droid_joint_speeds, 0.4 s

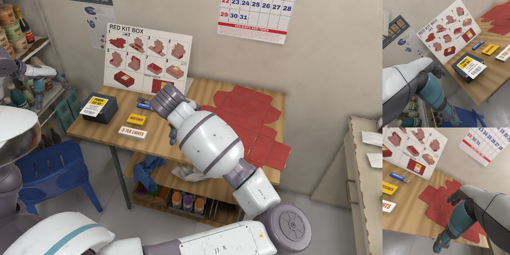R joints 103 44 -62 124 50 -98 68, 686 -100 968, 0 0 -100, 100 0 0, 119, tips 21 -14 152, 30 130 154, 6 130 155. L joints 43 54 19 130 57 -100 22, 580 447 968, 0 0 -100, -100 0 0, 119, tips 21 13 152, 30 -130 154, 6 -130 154. Torso joints 351. Base. Camera 67 -464 1720, 61 33 -72, 49 -87 2

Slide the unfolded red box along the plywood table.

[0.00, 0.00, 0.00, 0.00, 0.00, 0.00, 0.00, 0.00, 0.000, 0.000, 0.000, 0.000, 0.000, 0.000, 0.000, 0.000, 0.000, 0.00, 0.00, 0.00, 0.00, 0.00, 0.00, 0.00, 0.00, 0.000, 0.000, 0.000, 0.000, 0.000, 0.000, 0.000, 0.000, 0.000, 0.000, -0.057, -0.164, 0.157]
